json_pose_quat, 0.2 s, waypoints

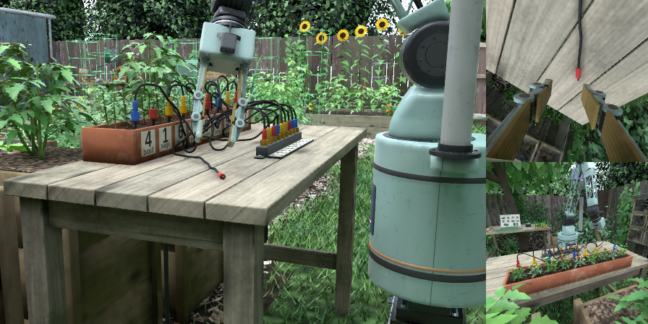R 452 228 98, -9 49 -87, -88 -44 -15, 58. Camera 20 1204 228, 35 -92 -18, -93 -36 1
{"arm": {"position": [0.452, 0.228, 0.098], "rotation": [0.193, -0.832, 0.492, 0.170], "gripper": 0.058}}

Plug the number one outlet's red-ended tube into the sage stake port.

{"arm": {"position": [0.443, 0.230, 0.081], "rotation": [0.184, -0.833, 0.456, 0.253]}}
